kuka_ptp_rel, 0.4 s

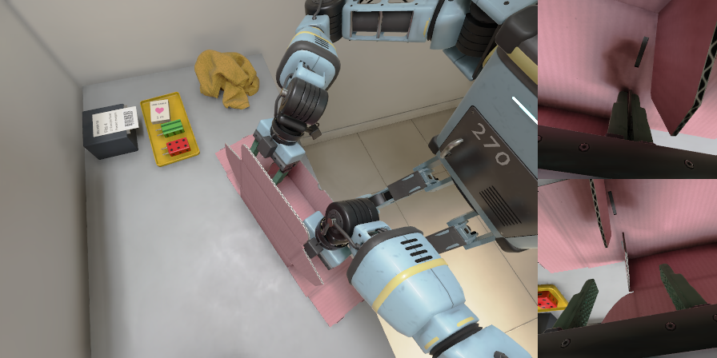R joints 85 50 -68 116 55 -78 46, 526 -210 100, 42 13 -90, -28 96 1, 80. L joints 115 6 -116 94 72 -68 110, 481 0 17, 26 7 -96, -26 96 0, 3. Torso joints 430. Base. Camera 629 43 646, -18 -38 -91, -94 34 5

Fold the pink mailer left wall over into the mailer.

R: PTP_REL {A1 -0.78, A2 0.02, A3 -0.17, A4 0.21, A5 -1.01, A6 0.28, A7 0.78}
L: GRIP(3.4)
